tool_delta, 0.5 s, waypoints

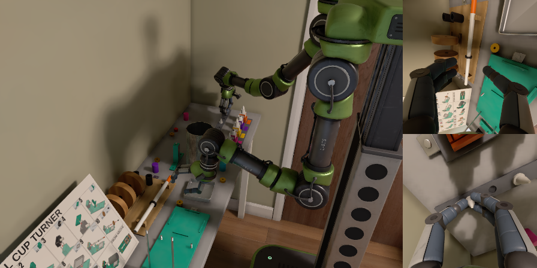R 154 922 1718, -6 99 -9, -61 -11 -79, 5, tips 0 -12 145, 12 10 147, -12 11 147. L -61 822 966, -68 71 21, 67 71 -21, 47, tips 0 33 145, 12 -31 147, -12 -31 147. Base. Camera 1751, 1 53 85, 100 -2 0

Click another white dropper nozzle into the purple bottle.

R501501491500500500495t500504499i500497499m500498499 L500500501500500500501t500500500i500499500m500499500 B500500500
